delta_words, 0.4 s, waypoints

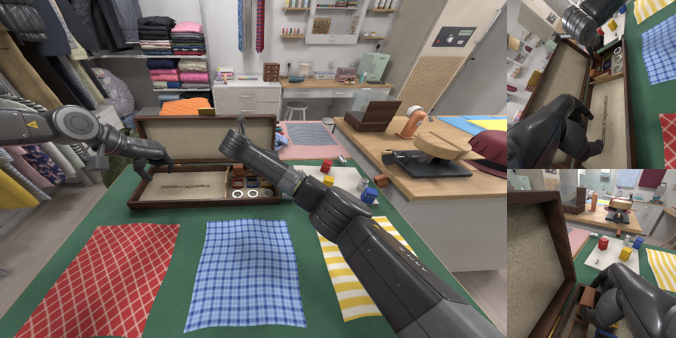R 52 409 513, -2 87 49, 100 -1 4, 20, tips 14 22 124, 15 69 125, 6 45 62, -10 43 56, -22 42 51. L -282 343 385, -10 98 14, -79 1 -61, 26, tips 15 -19 124, 15 -75 125, 6 -43 74, -10 -40 66, -21 -39 59. Base. Head -3 30. Camera 1270, 1 64 77, 100 -1 0

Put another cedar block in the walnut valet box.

R down 9 away 1 tipaway 0 close 15t502517496i502484496m500500500r500500500l500500500 L right 0 tipaway 0 close 1t500500500i500500500m500500500r500499500l500500500 B500500500
